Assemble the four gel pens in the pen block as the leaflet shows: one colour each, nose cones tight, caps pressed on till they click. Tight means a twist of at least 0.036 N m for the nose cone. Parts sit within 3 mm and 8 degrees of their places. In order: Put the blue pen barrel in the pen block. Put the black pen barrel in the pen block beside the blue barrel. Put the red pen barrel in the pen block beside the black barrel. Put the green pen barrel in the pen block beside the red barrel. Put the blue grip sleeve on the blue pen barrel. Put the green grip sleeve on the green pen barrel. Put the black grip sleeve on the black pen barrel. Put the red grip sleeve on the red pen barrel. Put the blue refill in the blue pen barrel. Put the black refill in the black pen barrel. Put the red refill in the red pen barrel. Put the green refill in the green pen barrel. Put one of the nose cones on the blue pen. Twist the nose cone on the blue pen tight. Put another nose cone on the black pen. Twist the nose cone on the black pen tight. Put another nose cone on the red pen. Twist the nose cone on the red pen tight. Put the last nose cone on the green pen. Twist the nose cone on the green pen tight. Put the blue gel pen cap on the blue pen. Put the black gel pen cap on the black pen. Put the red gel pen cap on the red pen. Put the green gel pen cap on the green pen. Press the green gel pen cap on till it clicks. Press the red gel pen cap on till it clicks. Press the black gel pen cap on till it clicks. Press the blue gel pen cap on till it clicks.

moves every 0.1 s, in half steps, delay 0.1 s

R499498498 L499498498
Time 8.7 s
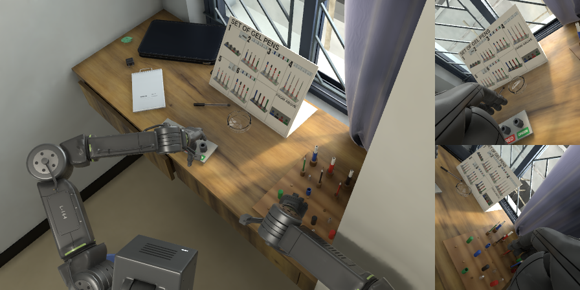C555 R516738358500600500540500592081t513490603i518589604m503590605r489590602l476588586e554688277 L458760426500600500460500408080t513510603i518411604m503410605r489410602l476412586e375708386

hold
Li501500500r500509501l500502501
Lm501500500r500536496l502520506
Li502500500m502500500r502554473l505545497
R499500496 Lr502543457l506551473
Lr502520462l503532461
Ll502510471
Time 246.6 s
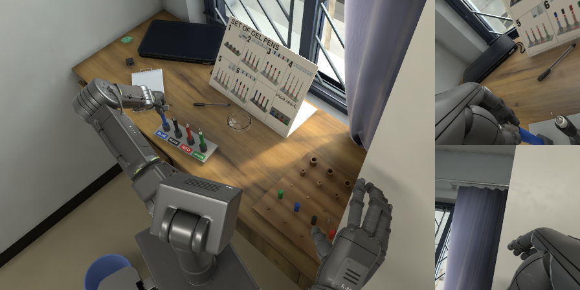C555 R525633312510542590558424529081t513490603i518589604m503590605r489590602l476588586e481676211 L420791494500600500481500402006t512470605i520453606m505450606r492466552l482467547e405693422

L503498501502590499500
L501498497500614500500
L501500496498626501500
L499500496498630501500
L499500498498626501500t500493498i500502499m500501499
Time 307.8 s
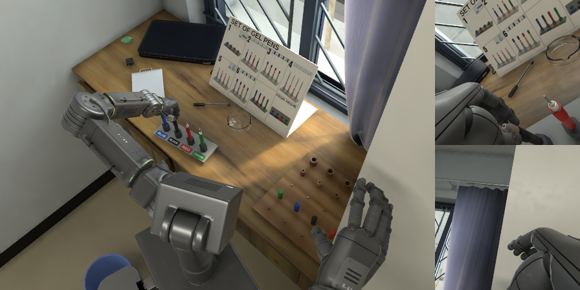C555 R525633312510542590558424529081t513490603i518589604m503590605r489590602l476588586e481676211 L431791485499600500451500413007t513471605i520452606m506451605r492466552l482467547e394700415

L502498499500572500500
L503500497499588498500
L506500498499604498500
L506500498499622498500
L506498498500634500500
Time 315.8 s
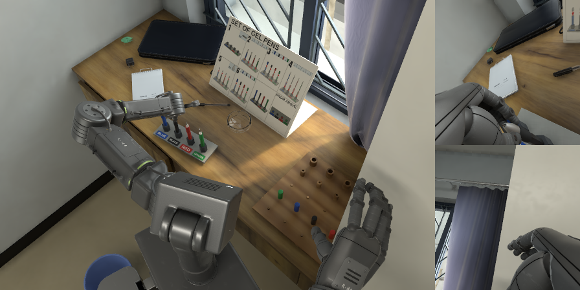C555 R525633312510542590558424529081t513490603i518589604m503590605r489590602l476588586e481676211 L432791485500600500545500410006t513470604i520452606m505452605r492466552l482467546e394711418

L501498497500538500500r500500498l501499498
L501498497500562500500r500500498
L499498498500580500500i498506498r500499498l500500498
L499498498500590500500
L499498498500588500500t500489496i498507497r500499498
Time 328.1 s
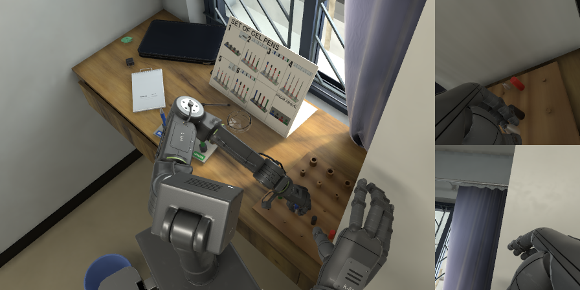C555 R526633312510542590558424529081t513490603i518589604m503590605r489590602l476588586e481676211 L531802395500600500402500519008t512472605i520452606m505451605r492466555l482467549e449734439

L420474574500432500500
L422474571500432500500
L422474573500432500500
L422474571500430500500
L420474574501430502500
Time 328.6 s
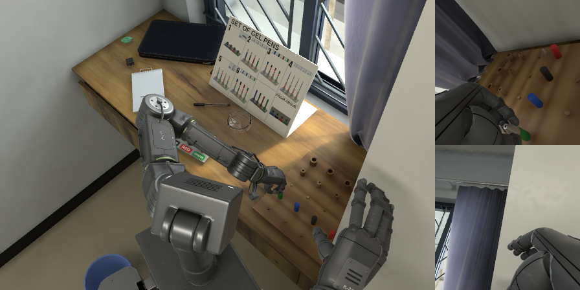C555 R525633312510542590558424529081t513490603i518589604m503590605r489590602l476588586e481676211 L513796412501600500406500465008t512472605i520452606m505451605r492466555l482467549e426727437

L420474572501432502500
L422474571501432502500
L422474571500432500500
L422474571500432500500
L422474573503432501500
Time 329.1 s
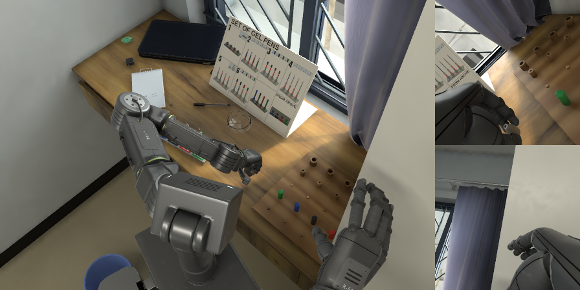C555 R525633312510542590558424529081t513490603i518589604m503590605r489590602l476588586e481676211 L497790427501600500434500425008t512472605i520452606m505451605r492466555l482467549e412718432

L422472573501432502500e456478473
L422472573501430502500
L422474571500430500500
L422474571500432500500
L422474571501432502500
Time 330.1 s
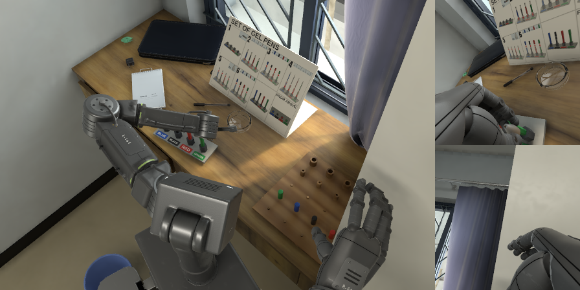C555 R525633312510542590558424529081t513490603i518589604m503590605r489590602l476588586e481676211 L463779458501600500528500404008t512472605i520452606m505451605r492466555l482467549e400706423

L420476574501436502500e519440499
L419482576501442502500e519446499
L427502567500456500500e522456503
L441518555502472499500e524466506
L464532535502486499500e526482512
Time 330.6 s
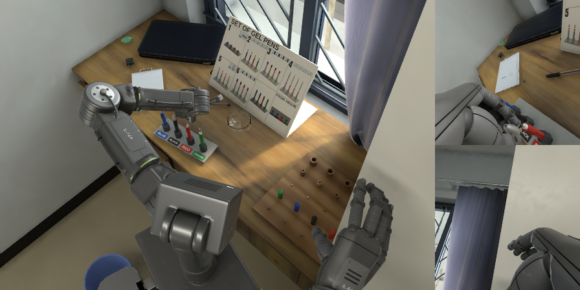C555 R525633312510542590558424529081t513490603i518589604m503590605r489590602l476588586e481676211 L448776473500600500563500422008t512472605i520452606m505451605r492466555l482467549e403697423

L483534517e519494512
L495524504
hold
hold
hold
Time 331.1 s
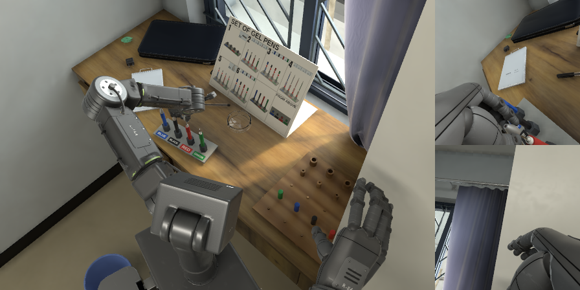C555 R525633312510542590558424529081t513490603i518589604m503590605r489590602l476588586e481676211 L444782477500600500567500426008t512472605i520452606m505451605r492466555l482467549e407695425

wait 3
L503498497
hold
L503498497
hold
hold
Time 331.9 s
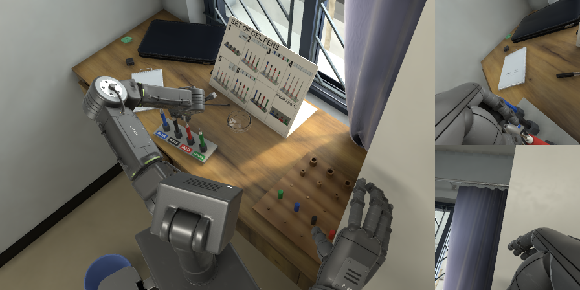C555 R525633312510542590558424529081t513490603i518589604m503590605r489590602l476588586e481676211 L444782477500600500567500426008t512472605i520452606m505451605r492466555l482467549e407695425

L501514497
L503526497499500503500
L503536497
L501536497
L501532497
L501524497
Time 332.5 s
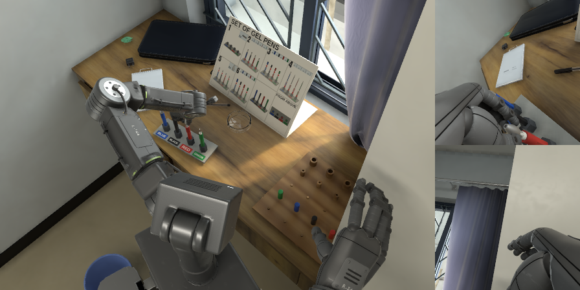C555 R525633312510542590558424529081t513490603i518589604m503590605r489590602l476588586e481676211 L444788477499600500567500426008t512472605i520452606m505451605r492466555l482467549e408700427

L501514497
hold
hold
hold
L499500498500522500500t502495498m500502499r500500499
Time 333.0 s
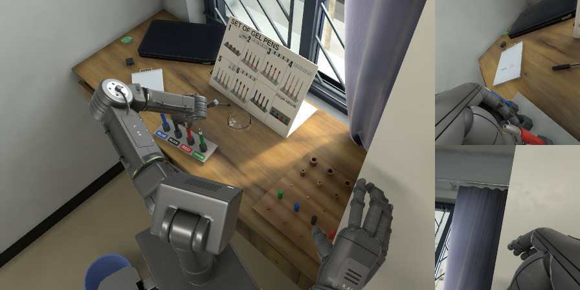C555 R525633312510542590558424529081t513490603i518589604m503590605r489590602l476588586e481676211 L444790477499600500567500426008t512472605i520452606m505451605r492466555l482467549e409701428

L499500498500548500500t502494498i500502499r500499498l500499499
L499500498500580500500
L501498497500604500500t500495499i499503499l500500499
L501498497499620498500i499503499r500500499l500500499
L501498496499626498500
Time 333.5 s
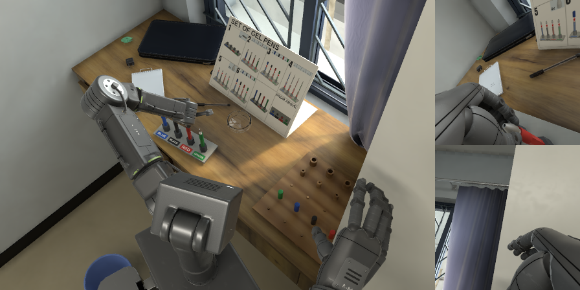C555 R525633312510542590558424529081t513490603i518589604m503590605r489590602l476588586e481676211 L444790477499600500518500402007t513471604i520452606m506452605r492465553l482467548e407692423

L501498496500628500500
L501498496500628500500
L499498496500628500500
L499500496498628501500
L499500496498628501500
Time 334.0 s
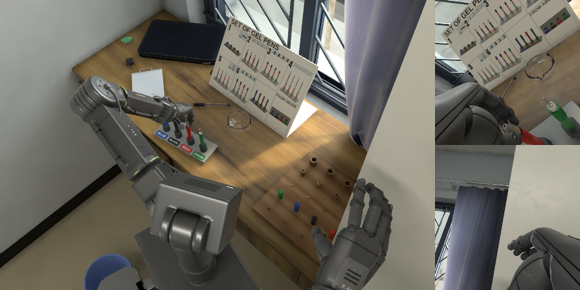C555 R525633312510542590558424529081t513490603i518589604m503590605r489590602l476588586e481676211 L444790477500600500433500426007t513471605i520452605m506452605r492466552l482467547e403690420

L499500498498628501500
L499498498500628500500
L499498498500628500500
L499498498498626501500
L499498498498618501500t499496499i500502500m500501500
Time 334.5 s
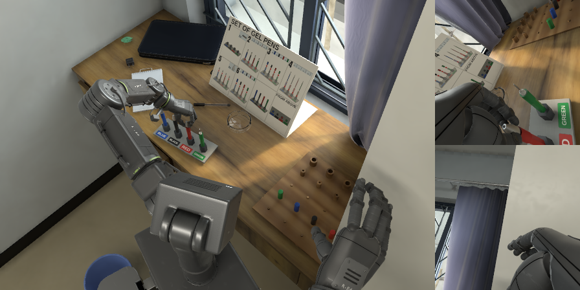C555 R525633312510542590558424529081t513490603i518589604m503590605r489590602l476588586e481676211 L444790477500600501401499510007t513472605i520452605m506452605r492466552l482467547e406701426

L501500497498572501500t500499500i500501500
L501500496498516501500t500501500i500499500m500499500
L503498497500454500500t500501500
L501498497500410500500t500502500i500498500m500497500e469452469
L501498497500384500500t500502500i500497500m500497500
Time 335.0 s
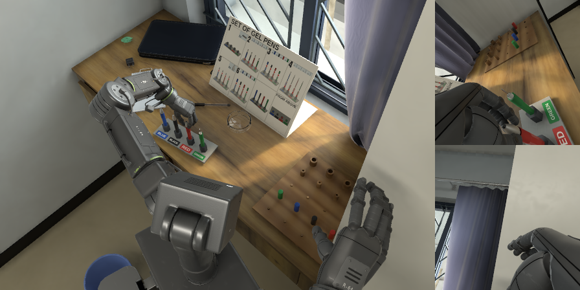C555 R525633313510542590558424529081t513490603i518589604m503590605r489590602l476588586e481676211 L444791477499600500402499519010t513473605i520451606m506450605r492466552l482467547e407702427

L499498496499374498500t500505500i500493500m500494500r500500501
L499498496501370497500t500503500r500500502l500500501
L499498498502370499500i500496500
L501498497500370500500r500500502l500500501
L499498496500372500500l500500501
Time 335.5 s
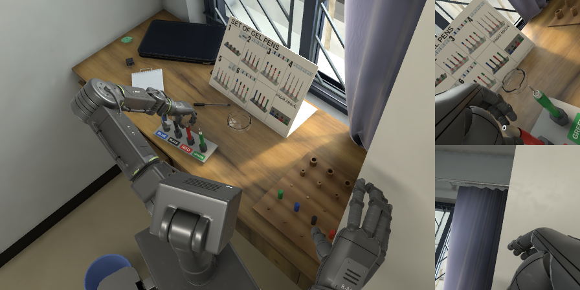C555 R525633312510542590558424529081t513490603i518589604m503590605r489590602l476588586e481676211 L444791477500600500426500433020t513477605i520444606m506444605r492466554l482467548e403691420

L501498496500372500500l500500501
L499498498501372502500l500500501
L501498497501372502500e521514522
L501500497501374502500t500496500i500504500m500503500l501501501
L501500497501374502500t500494500i500506500m500505500
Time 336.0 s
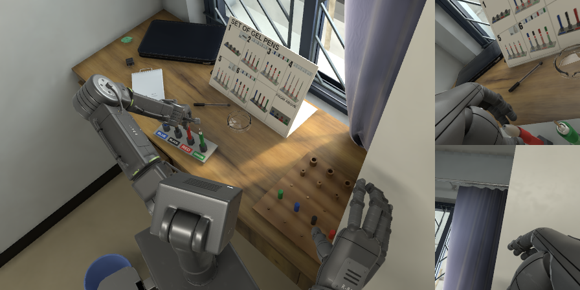C555 R525633312510542590558424529081t513490603i518589604m503590605r489590602l476588586e481676211 L444790477501600500501500400020t513477605i520444606m506444605r492466555l482467549e405690421

L501500497501380502500t500494500i500506500m500505500
L503500497501414502500t500494500i499507500m500505500
L503498497501452502500t500494500i499507500m500505500
L502498499t500498499i500503499m500501500
Lt501494498i499503498m500501499l500500499
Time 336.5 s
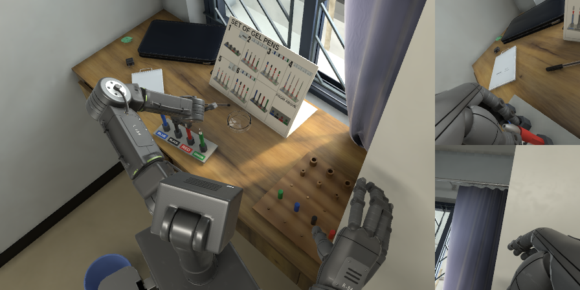C555 R525633313510542590558424529081t513490603i518589604m503590605r489590602l476588586e481676211 L444790476500600500561500421007t512471606i520452607m506451606r492466555l483468550e408699427

L502500499500500500500r500500498
Li499502499l500500498
L502498499500504500500m500502499r500500498
L500498500500522500500
L499498498500546500500
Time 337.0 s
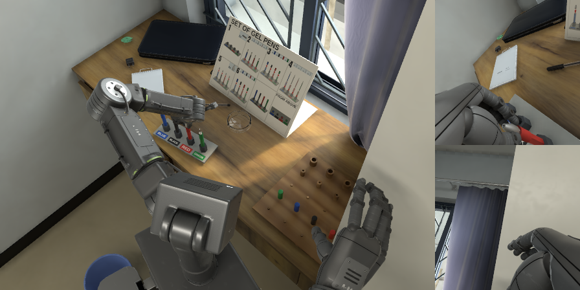C555 R525633312510542590558424529081t513490603i518589604m503590605r489590602l476588586e481676211 L444791476500600500559500420007t512471605i520451606m506450605r492466553l482467548e408699427

L499498498500578500500
L499498498500602500500
L499498498500618500500
L499498496500622500500
L501498496500624500500
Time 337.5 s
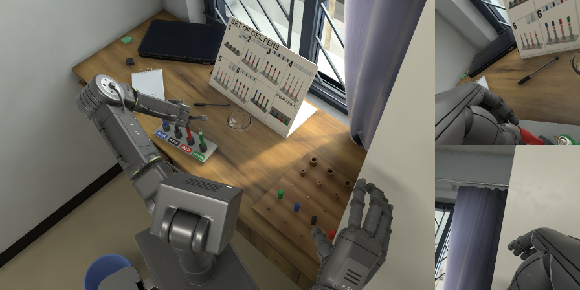C555 R525633312510542590558424529081t513490603i518589604m503590605r489590602l476588586e481676211 L444791477500600501494500400007t513471605i520451606m506450605r492466553l482467548e405690422

L499498496498624501500r499500499l500499499
L499498496498626501500
L499498498498626501500
L499500498499626498500
L499500498499624498500
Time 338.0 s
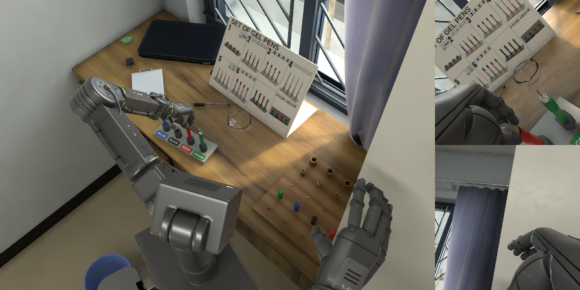C555 R525633312510542590558424529081t513490603i518589604m503590605r489590602l476588586e481676211 L444791477499600500418500443007t513471605i520451606m506450605r491466552l482467547e403692421

L499500498500624500500
L500498500500622500500
L500498500498622501500
L501498497498614501500t500496499i500502500
L501500497498570501500t500499500i500501500m500501500
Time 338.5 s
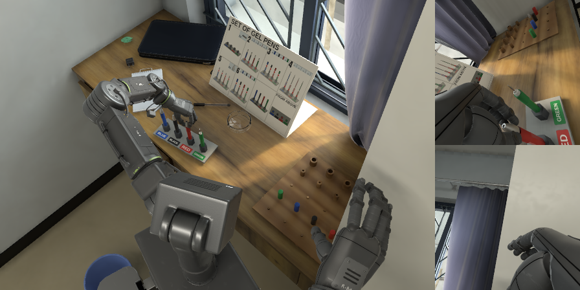C555 R525633312510542590558424529081t513490603i518589604m503590605r489590602l476588586e481676211 L444791477500600501404500528007t513471605i520451606m506450605r491466552l482467547e408704428

L501500497498516501500t500501500i500500499m500499500
L501498497500454500500t500501500i500499500m500498500e481478483
L501498496500410500500t500502500i500498500m500497500
L501498496502384499500t500502500i500497500m500497500
L501498496500374500500t500506500i499494500m500495500r500500501
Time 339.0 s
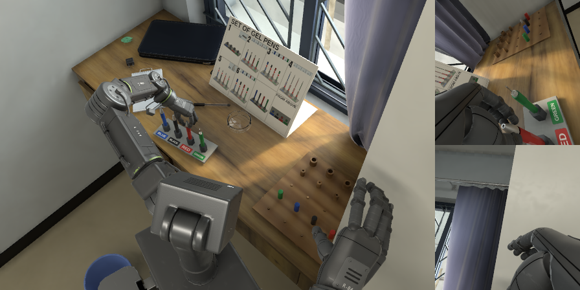C555 R525633312510542590558424529081t513490603i518589604m503590605r489590602l476588586e481676211 L444791477500600500400500502012t513473605i520449606m506447605r491466552l482467547e405700425

L499498496500370500500t500504500m500497500r500500502l500500501
L499498496500370500500t500503499i500497500
L501498496500370500500r500500502l500500501
L501498496500372500500l500500501
L501498497500372500500r500500502l500500501
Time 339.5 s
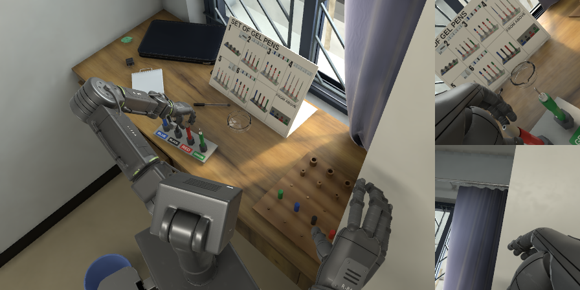C555 R525633312510542590558424529081t513490603i518589604m503590605r489590602l476588586e481676211 L444791477500600499440500420020t513477604i520445606m506444605r491466554l482467548e403690420

L501498497503372501500
L501500497501372502500l501500501e521514522
L501500497501372502500t500498500i500504500m500503500l501501501
L501500497501374502500t500496500i500506500m500505500
L501500497501380502500i500506500m500505500
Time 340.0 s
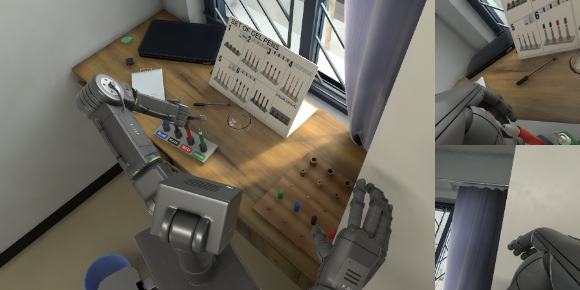C555 R525633312510542590558424529081t513490603i518589604m503590605r489590602l476588586e481676211 L444791477501600500519500402018t513477604i520446606m506446605r491466556l482467550e406691423

L503500497501414502500t500496501i500507500m500505500
Lt500496501i500507500m500505500
L502498499500484500500t500496500i500507499m500506500
L502498499500496500500t500497499i499503499m499502499
Lt500494498i499502499r500500498l500500499
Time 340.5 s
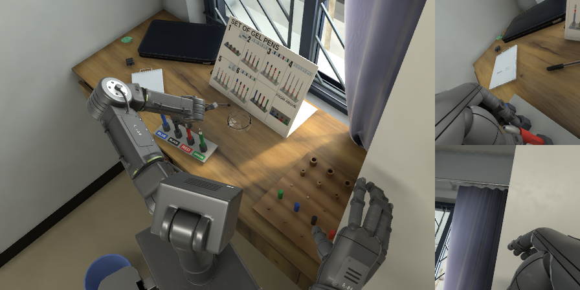C555 R525633313510542590558424529081t513490603i518589604m503590605r489590602l476588586e481676211 L444791476500600500562500421007t513473605i521455606m506452606r491466556l482467550e409699427

Ll500499498
Lm500502499r500500497
L501498497500512500500t500496499l500499498
L499498498500534500500
L499498498500562500500
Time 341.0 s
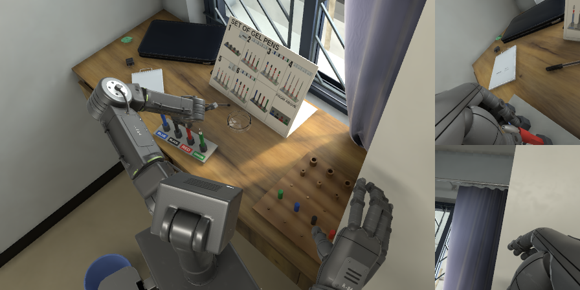C555 R525633313510542590558424529081t513490603i518589604m503590605r489590602l476588586e481676211 L444791476500600500559500419006t513472605i520454606m505451606r491466553l482466547e409699427

L499498498500590500500
L499496498500610500500
L499498496500620500500
L499498496500624500500
L499498496500624500500
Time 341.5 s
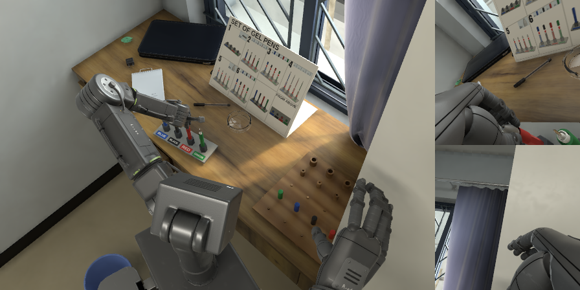C555 R525633312510542590558424529081t513490603i518589604m503590605r489590602l476588586e481676211 L444791477500600500495500400006t513472605i520454606m505451606r491466553l482466547e406691422

L499498496500626500500
L497498497498626501500
L497500497498626501500
L497500499498624501500
L499500498500624500500
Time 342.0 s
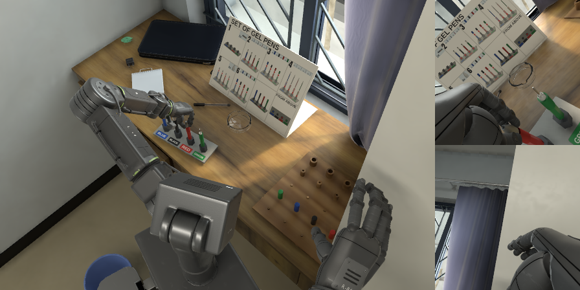C555 R525633312510542590558424529081t513490603i518589604m503590605r489590602l476588586e481676211 L444791476499600500413500450006t513472605i520454606m505451606r491466553l482466547e403693421

L500500500500624500500
L500498500500624500500
L500498500498624501500
L499498498498594501500t500498499i500501499m500501499
L499500498498544501500t499500500i500501500m500501500
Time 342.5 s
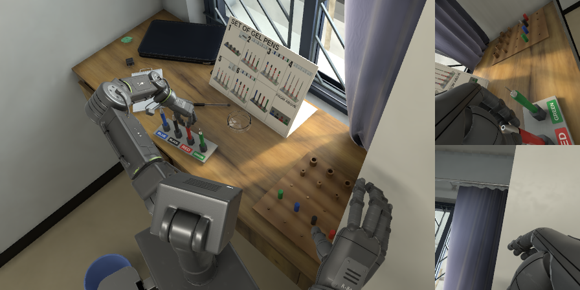C555 R525633312510542590558424529081t513490603i518589604m503590605r489590602l476588586e481676211 L444791477500600501404500529006t513472605i520454606m505451606r491466553l482466547e407703427

L501498497500482500500t500501500i500499500m500499500e491492493
L503498497500430500500t500502500i500498500m500498500
L501498496500394500500t500502500i500497500m500497500
L499498496500378500500t500503500i500496500m500497500
L499498496500372500500t500505500i499491500m500495500r500500501l500500501
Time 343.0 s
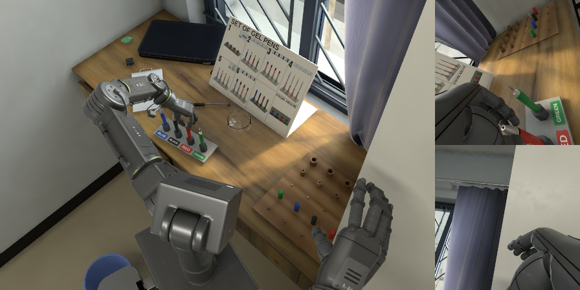C555 R525633312510542590558424529081t513490603i518589604m503590605r489590602l476588586e481676211 L444791477500600500400500502012t513475605i521452606m505449606r491466553l482466547e406702426

L501498496500370500500t500502500r500500502l500501502
L501498496502370499500i500495500
L501498496502370499500r500500502l501501502
L499498498502372499500e514470497
L499498498501372502500
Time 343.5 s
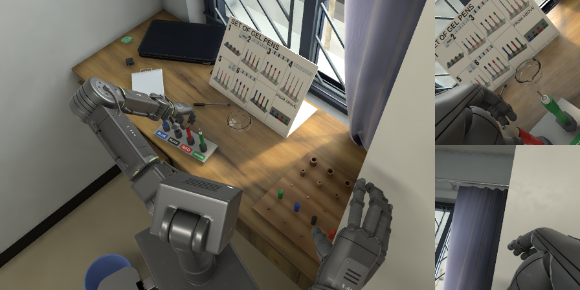C555 R525633312510542590558424529081t513490603i518589604m503590605r489590602l476588586e481676211 L444791476500600500447500415020t513477605i520444606m505444605r491466555l482467549e403690420

L502498499501374502500
L501500497501372502500e520522527
L501500497501372502500t500494500i500507500m500506500
L501500497501372502500
L503500497501396502500t500494500i500508500m500506500
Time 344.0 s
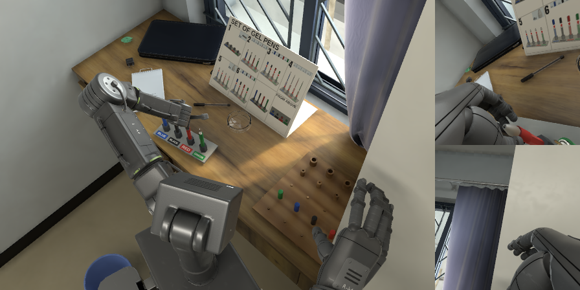C555 R525633312510542590558424529081t513490603i518589604m503590605r489590602l476588586e481676211 L444791477500600500528500404015t513474605i520447606m505447606r491466555l482468550e407691424

L503500497500434500500t500494499i499508499m500506499
Lt500498499i499508499m500506499
L502498499500492500500t500496499i499503499m500501499
Lt501494498i499503498m500501499r500500498l500499499
hold
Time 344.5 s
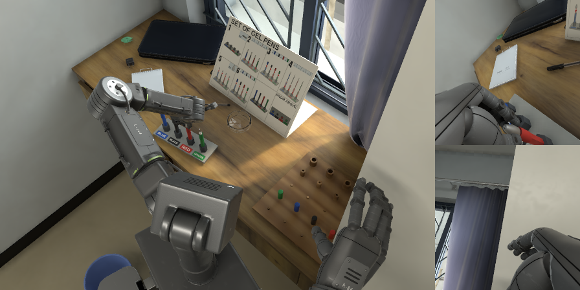C555 R525633312510542590558424529081t513490603i518589604m503590605r489590602l476588586e481676211 L444791476500600500562500421007t512472605i520453606m505452605r491466555l482467550e409699427

Li499502499r500500498l500500498
L502498499500518500500i499503499r500500498l500500498
L502498499500540500500
L499498498500572500500
L499498498500598500500
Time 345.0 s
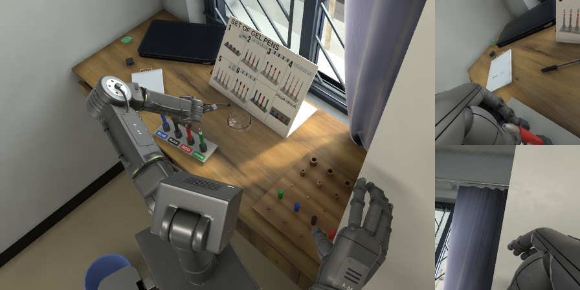C555 R525633313510542590558424529081t513490603i518589604m503590605r489590602l476588586e481676211 L445791477500600500551500414007t512471604i520452606m505451605r492466552l482467547e409697427

L499498496500614500500
L499498496500622500500
L499498496500624500500
L499498496500624500500
L499498496498624501500
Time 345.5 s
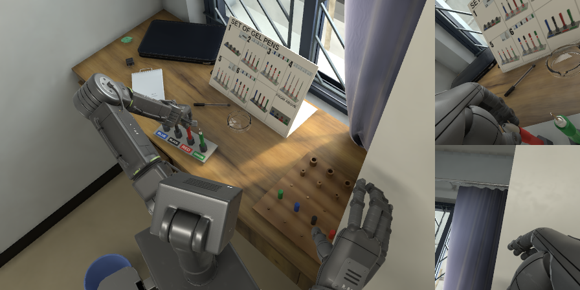C555 R525633312510542590558424529081t513490603i518589604m503590605r489590602l476588586e481676211 L444791477500600501463500407007t513471604i520452606m505451605r492466552l482467547e404689420

L499500496498624501500
L499500498498624501500
L499498498500624500500
L499498498500624500500
L499498498499624498500
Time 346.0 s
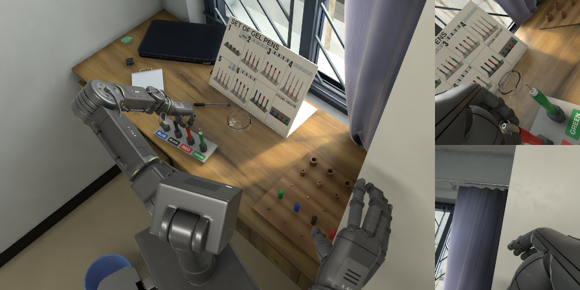C555 R525633312510542590558424529081t513490603i518589604m503590605r489590602l476588586e481676211 L444791477499600501404500472007t513471604i520452606m505451605r492466552l482467547e403696422

L502498499498624501500
L501498497498620501500t500496499r500499499
L501500497498580501500t500498500i500501500m500501500
L501500497498528501500t500501500i500499500m500499500r500501500
L501500497498464501500t500501500i500499500r500501501
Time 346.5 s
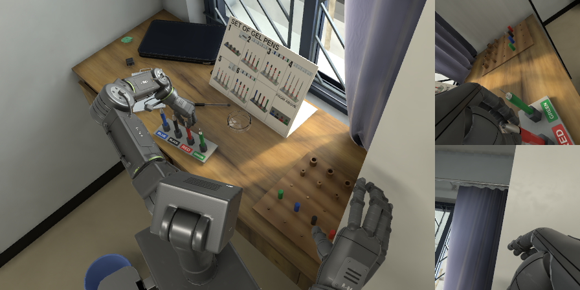C555 R525633313510542590558424529081t513490603i518589604m503590605r489590602l476588586e481676211 L444791477500600500408500540008t513472605i520451606m505451605r492466552l482467547e408707429

L501498496500416500500t500502500i500498500m500498500e469454469
L501496496500386500500t500502500i500497500m500497500
L498496494500374500500t500504500i500495500m500495500
L501496496500372500500i500494500m500495500r500500501l500500501
L501498496500372500500r500500502
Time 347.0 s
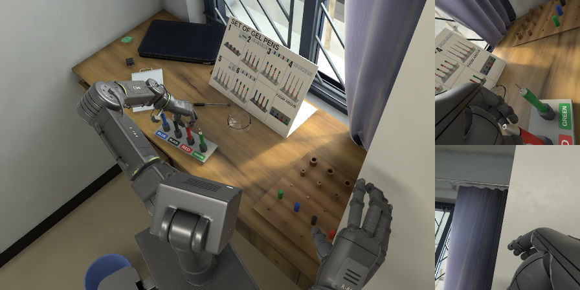C555 R525633312510542590558424529081t513490603i518589604m503590605r489590602l476588586e481676211 L444791477499600500405499468017t513476605i520446606m505446605r492467553l482467547e403696422

L501500497502372499500l500500501
L501500497502372499500l500500501
L501498497502372499500i500500499r500500501l500500501
L499498498501372502500
L499498498501372502500l501500501e530502523
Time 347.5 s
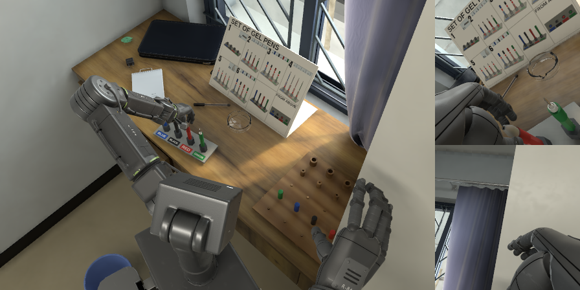C555 R525633312510542590558424529081t513490603i518589604m503590605r489590602l476588586e481676211 L444791477501600500469500405020t513477605i520444605m505444605r492467555l481467549e405689420

L501500497501372502500t500497500i500502500m500502500l501500501
L501500497501372502500t500494500i500504500m500505500
L501500497501376502500i500504500m500505500
L503500497501406502500t500494500i500505500m500506500
L503498497500446500500t500495500i500505500m500506500
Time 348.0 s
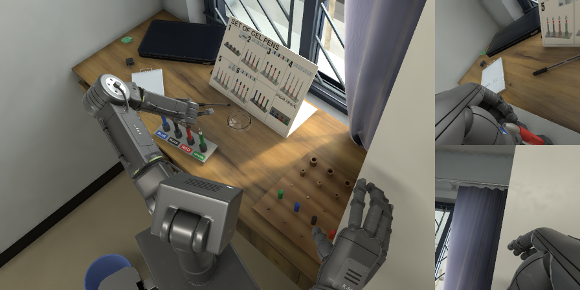C555 R525633312510542590558424529081t513490603i518589604m503590605r489590602l476588586e481676211 L444791476500600500554500416009t513471605i520448605m505450606r492467555l482467550e409696427

Lt500495500i500505500m500506500
Lt500496499i499501500m500502499
Lt501494498r500499499l500500499
L502500499t501495498i499500499r500499498l500500498
Li499502499
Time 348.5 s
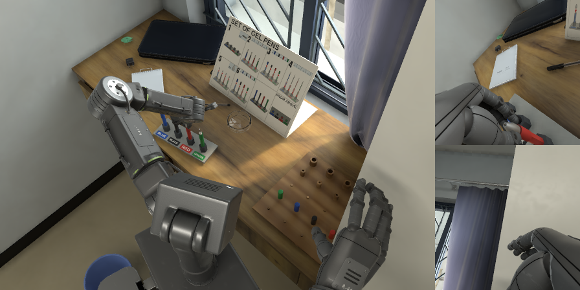C555 R525633312510542590558424529081t513490603i518589604m503590605r489590602l476588586e481676211 L444791476500600500562500421007t513470605i520449606m506451606r492466554l482467549e409698427

L502500499500518500500m500503498r500500498
L500498500500540500500
L499498498500572500500
L499498498501598502500
L499498496500614500500
